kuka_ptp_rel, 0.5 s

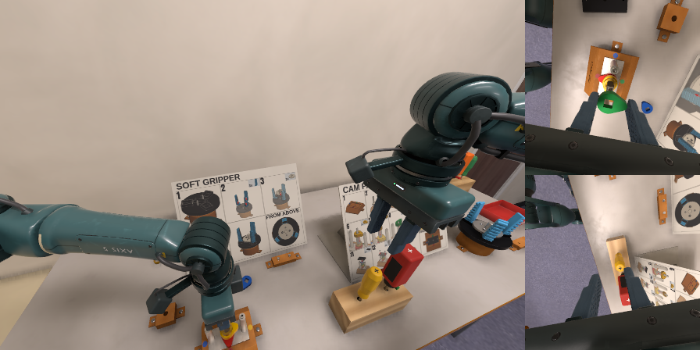R joints 115 68 -87 132 -65 102 -32, 302 -245 338, 1 0 -100, 99 16 1, 34. L joints 87 24 -98 124 -98 84 20, 310 43 154, 1 0 -100, 99 16 1, 40. Torso joints 491. Base. Head -8 32. Camera 118 -12 591, 84 -12 -53, -14 -99 0

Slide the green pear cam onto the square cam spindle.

L: PTP_REL {A1 -3.48, A2 -0.31, A3 -3.09, A4 -2.07, A5 -4.44, A6 -2.32, A7 -0.82}
L: GRIP(32.0)
